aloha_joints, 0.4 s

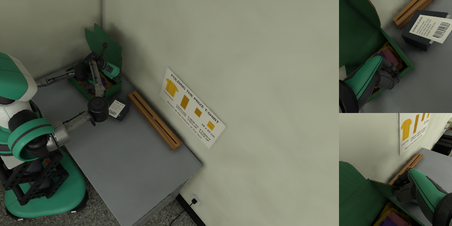R joints 95 5 -92 74 48 -90 151, 619 49 271, 50 34 -80, 39 -91 -14, 0, tips 16 43 122, 21 55 124, 5 59 125, -12 62 122, -28 56 109. L joints 25 14 -26 106 14 -103 29, 456 110 95, -31 0 -95, -95 0 31, 0, tips 16 -40 123, 22 -54 125, 5 -54 125, -13 -52 122, -27 -53 109. Torso joints 313. Base. Camera -49 -825 1534, 48 30 -82, 74 -64 19
[0.441, 0.240, -0.457, 1.857, 0.244, -1.793, 0.512, 0.00, 0.016, -0.040, 0.123, 0.022, -0.054, 0.125, 0.005, -0.054, 0.125, -0.013, -0.052, 0.122, -0.027, -0.053, 0.109, 1.657, 0.094, -1.613, 1.289, 0.840, -1.575, 2.632, 0.00, 0.016, 0.043, 0.122, 0.021, 0.055, 0.124, 0.005, 0.059, 0.125, -0.012, 0.062, 0.122, -0.028, 0.056, 0.109, 0.313, 0.000, 0.000, 0.000]

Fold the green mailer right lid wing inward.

[0.444, 0.239, -0.457, 1.857, 0.246, -1.797, 0.511, 0.00, 0.016, -0.057, 0.116, 0.020, -0.042, 0.120, 0.005, -0.053, 0.124, -0.012, -0.051, 0.122, -0.027, -0.052, 0.109, 1.655, 0.034, -1.608, 1.223, 0.856, -1.656, 2.729, 0.01, 0.019, 0.063, 0.113, 0.020, 0.042, 0.119, 0.005, 0.052, 0.122, -0.012, 0.060, 0.121, -0.028, 0.055, 0.109, 0.313, 0.000, 0.000, 0.000]
